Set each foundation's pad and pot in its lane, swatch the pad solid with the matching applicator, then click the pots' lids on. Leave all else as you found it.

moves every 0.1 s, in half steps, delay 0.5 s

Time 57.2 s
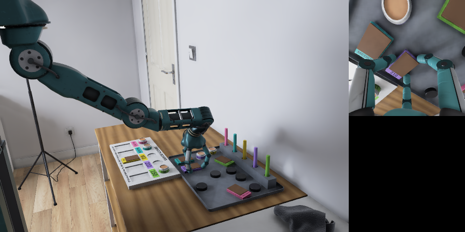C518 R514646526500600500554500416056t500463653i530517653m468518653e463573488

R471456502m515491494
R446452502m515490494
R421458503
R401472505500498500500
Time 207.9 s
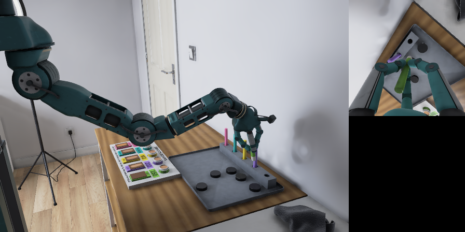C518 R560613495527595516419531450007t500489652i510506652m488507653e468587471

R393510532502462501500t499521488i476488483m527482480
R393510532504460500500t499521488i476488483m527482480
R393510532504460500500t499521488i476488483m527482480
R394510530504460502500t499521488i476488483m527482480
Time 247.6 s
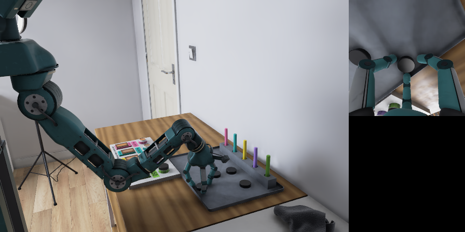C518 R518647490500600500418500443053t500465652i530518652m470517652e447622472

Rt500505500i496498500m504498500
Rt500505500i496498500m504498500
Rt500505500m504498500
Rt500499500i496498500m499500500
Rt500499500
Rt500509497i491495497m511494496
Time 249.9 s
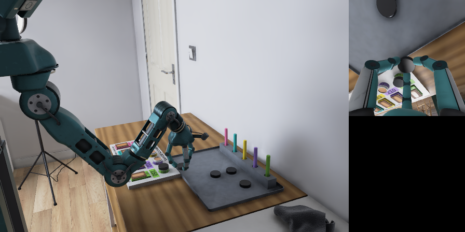C518 R500634510501600499433500426035t500474652i521512651m476514652e445623480

R452510555502484501500
R467516538502488501500
R479516521
R491512509
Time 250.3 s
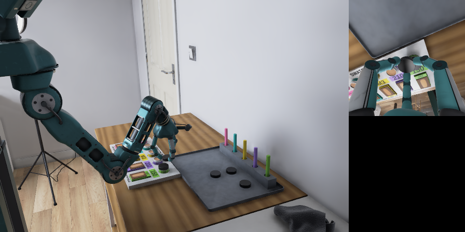C518 R485633527500600499447500415036t500474652i521512651m476514652e439624488

R498506504
hold
hold
Rm521489490
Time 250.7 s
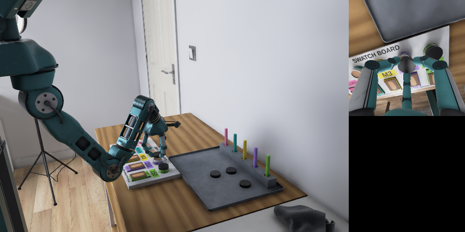C518 R476635537501600500457500410036t500474652i521512651m476514652e433625492

Rm521490490
Rm521490490
R500500500500498500500m521490490
Rm521490490
Rm521490490
R500502500t500520491i479489489m525487487
R501504498i478488488m527486486
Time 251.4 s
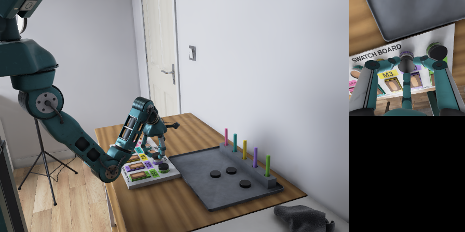C518 R475636538500600500456500410036t500474652i521512651m476514652e432626492

R501508498499500502500i478488488m527486486
R500512500t500521490i478488488m527486486
R500512500i478488488m527486486
R500512500i478488488m527487486
R500512500i478488488m527487486
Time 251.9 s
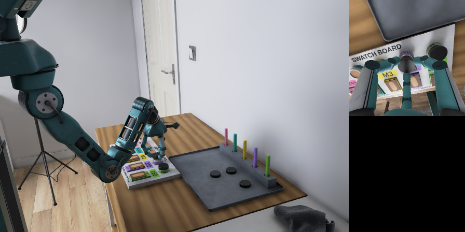C518 R475636538500600500457500410035t500474652i521512651m476514652e432626492

R500518500t500522490i476487487m529486484
R500526500t500524488i473485484m532484481
R500532500t500526486i470484481m535482478
R500538500t500527486i469482479m535480477
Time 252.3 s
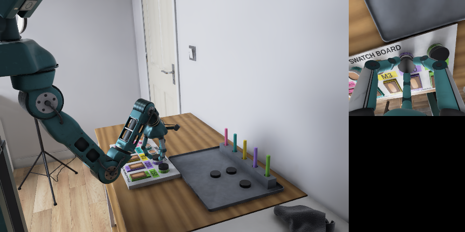C518 R475639538500600500457500410035t500475652i521512651m476514652e431626491

R500540500
R500542500
R500544500
R506504505499500502500
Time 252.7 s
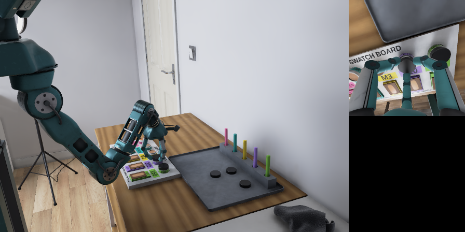C518 R476640538501600501457501410035t500475651i521512651m476514652e430627490

hold
hold
R501504503
hold
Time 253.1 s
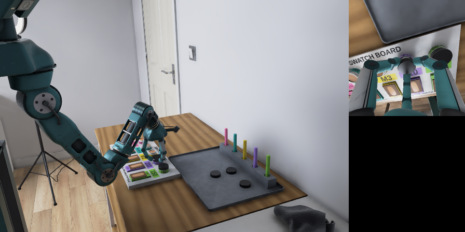C518 R476640538502600502457503410034t500476651i521512650m476514652e430627490

hold
R502504501498500499500
R498502499497500501500
R498502499497500501500
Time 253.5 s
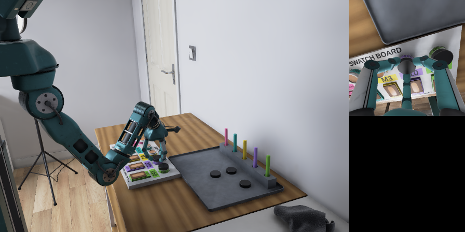C518 R476640538501600502457502410034t500475651i520512650m476514652e430627490

R498500499
hold
R500500500
Rt500525488i474485485m531482482
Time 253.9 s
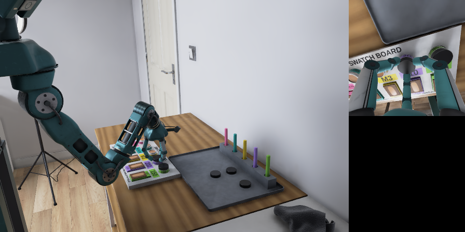C518 R476640538501600501457501410034t500475651i520512650m476514652e430627490

Rt500521491i479488489m525485487
hold
hold
R500506500
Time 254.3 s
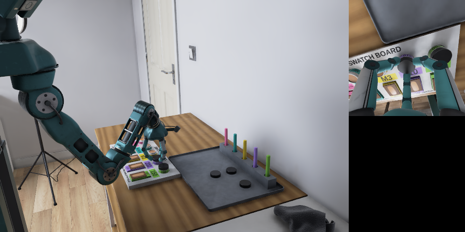C518 R476640538501600500457500410034t500475651i520512650m476514652e431627491

R500510500
R500510500t500522489i477486487m527484485
R500510500t500525488i474484485m530482483
Rt500528486i471483482m533480480
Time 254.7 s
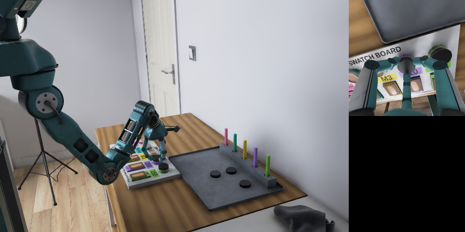C518 R476640538501600500457500410035t500474652i521512650m476514652e431627491

Rt500529484i470482480m534480478
Ri470482480
Rt500529485
hold
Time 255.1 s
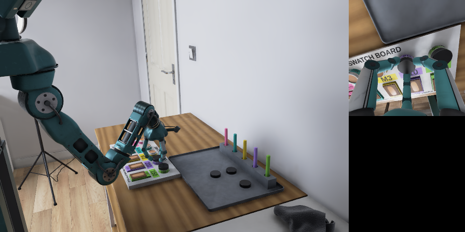C518 R476640538501600500457501410035t500475652i521512650m476514652e430627490

hold
R502506501
hold
R501504498
R501504498
hold
R500504500
hold
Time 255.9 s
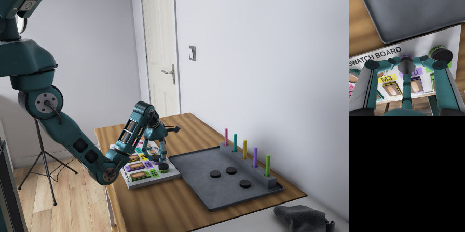C518 R476640538501600500457501410034t500475652i520512650m476514652e431627491

hold
Rt500518492i481488490m522487490
Rt500503499i496498499m504497499
R500504500500502500500t500499500i501500500m499500500
Rt500499500
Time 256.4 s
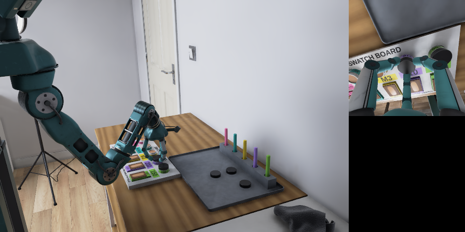C518 R476640538501600500457500410034t500475652i520512650m476514652e431627490

Rt500499500i501501500m499501500
Rt500498500i502501500m498501500
Rt500492500i507504501m494503500
R498500499t500491500i508505501m494504500
R498498499t500494500m496502500
Ri504502501
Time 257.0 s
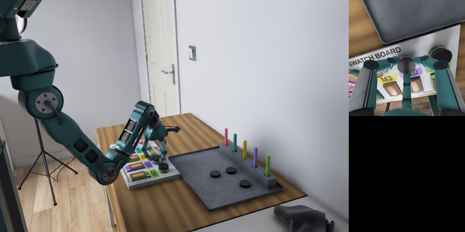C518 R476640538501600500456500410039t500472652i522513651m474515652e431627490

R500498500
R500498500
hold
hold
